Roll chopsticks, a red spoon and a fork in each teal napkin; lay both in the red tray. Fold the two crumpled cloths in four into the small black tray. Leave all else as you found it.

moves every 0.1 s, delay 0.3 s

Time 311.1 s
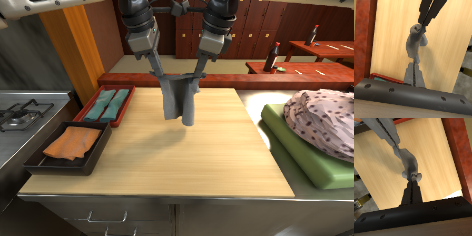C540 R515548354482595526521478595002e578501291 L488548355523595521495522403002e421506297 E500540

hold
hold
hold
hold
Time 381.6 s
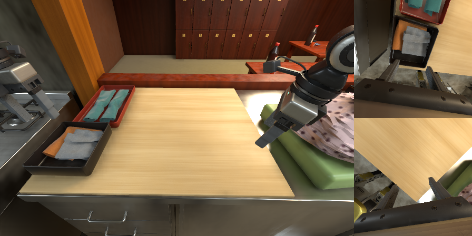C540 R555571314480597514561500579080e618513258 L414563324508600500600492495070e375517260 E500540

hold
L501500499
hold
hold
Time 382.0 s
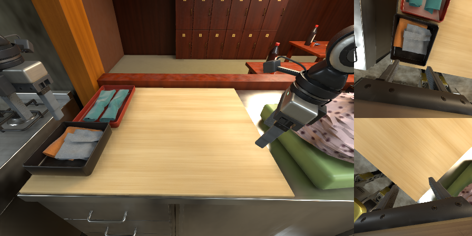C540 R555571314480597515561500579080e618513258 L417561321500600501600500495070e377515262 E500540

hold
hold
hold
hold
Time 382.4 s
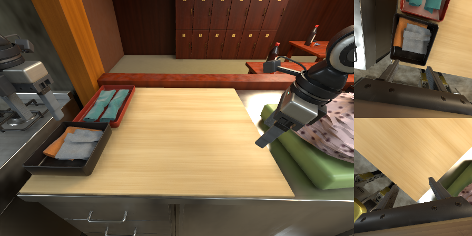C540 R555571314480597515561500579080e618513258 L417561321500600500600500495070e377515262 E500540

hold
hold
hold
hold
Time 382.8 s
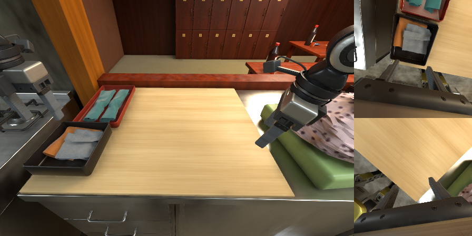C540 R555571314480597515561500579080e618513258 L417561321500600500600500495070e377515262 E500540

done
